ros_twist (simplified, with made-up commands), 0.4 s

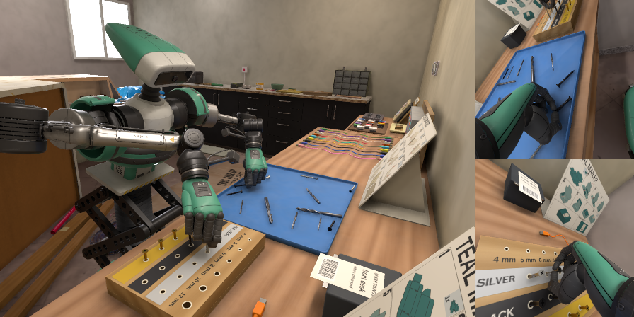R 564 -315 59, 2 -14 -99, 82 -57 10, 0, tips 17 35 106, 19 52 108, 7 44 64, -10 42 58, -22 41 53. L 439 110 2, -11 2 -99, -64 76 9, 0, tips 18 -38 106, 20 -54 107, 6 -44 69, -10 -40 62, -21 -39 56. Base. Camera 862 -737 426, -46 83 -32, 87 49 4

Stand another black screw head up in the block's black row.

right_twist: {linear: {x: 0.002, y: 0.000, z: 0.029}, angular: {x: 0.00, y: 0.00, z: 0.00}}
right_gripper: {position: 0.009}
right_thumb: {thumb_x: -0.001, thumb_y: -0.022, thumb_z: 0.005}
right_index: {index_x: -0.003, index_y: 0.030, index_z: 0.000}
right_middle: {middle_x: 0.000, middle_y: -0.003, middle_z: 0.010}
right_ring: {ring_x: 0.000, ring_y: -0.003, ring_z: 0.006}
right_little: {little_x: -0.002, little_y: 0.000, little_z: 0.003}
left_twist: {linear: {x: 0.011, y: -0.001, z: 0.061}, angular: {x: -0.11, y: 0.06, z: 0.05}}
left_gripper: {position: 0.000}
left_thumb: {thumb_x: 0.000, thumb_y: 0.000, thumb_z: 0.000}
left_index: {index_x: 0.000, index_y: 0.000, index_z: 0.000}
left_middle: {middle_x: 0.000, middle_y: 0.000, middle_z: -0.006}
left_ring: {ring_x: 0.000, ring_y: 0.000, ring_z: -0.006}
left_little: {little_x: -0.001, little_y: -0.003, little_z: -0.005}
cmd_vel: {linear: {x: 0.000, y: 0.000}, angular: {z: 0.000}}
